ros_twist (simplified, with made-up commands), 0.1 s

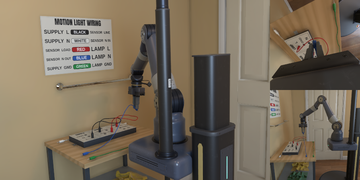R 490 -172 173, 1 9 -100, -100 7 0, 13. Base. Camera -751 886 516, 75 -64 -15, -65 -76 -4

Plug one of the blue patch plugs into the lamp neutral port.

twist: {linear: {x: 0.087, y: 0.073, z: 0.032}, angular: {x: 0.72, y: -0.08, z: -0.03}}
gripper: {position: 0.000}
cmd_vel: {linear: {x: 0.000, y: 0.000}, angular: {z: 0.00}}
